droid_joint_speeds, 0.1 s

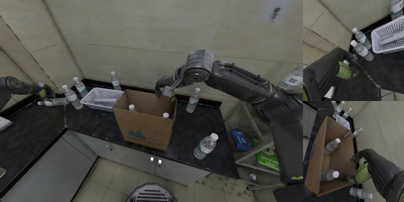R joints 88 35 -68 118 68 -83 31, 454 -46 1128, 15 -11 -98, 70 72 2, 48, tips 15 15 124, 24 77 126, 7 78 125, -10 40 66, -22 39 60. L joints 63 69 -52 54 73 -52 -4, 555 651 1010, 8 8 -99, -96 -26 -10, 17, tips 15 -31 124, 23 -62 126, 7 -63 126, -10 -40 66, -21 -39 60. Torso joints 466. Base. Head 2 44. Camera 106 6 1439, 72 2 -69, 3 -100 0

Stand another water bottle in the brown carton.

[0.09, 0.07, 0.07, -0.52, -0.04, 0.32, -0.32, 0.50, 0.000, 0.000, 0.000, 0.000, 0.000, 0.000, 0.000, 0.000, 0.000, 0.000, 0.000, 0.000, 0.000, 0.000, 0.000, -0.03, -0.01, 0.04, 0.00, -0.02, -0.01, 0.00, 0.83, 0.000, 0.000, 0.000, 0.000, 0.000, 0.000, 0.000, 0.000, 0.000, 0.000, 0.000, 0.000, 0.000, 0.000, 0.000, 0.002, 0.000, 0.000, 0.00, 0.00, 0.00]
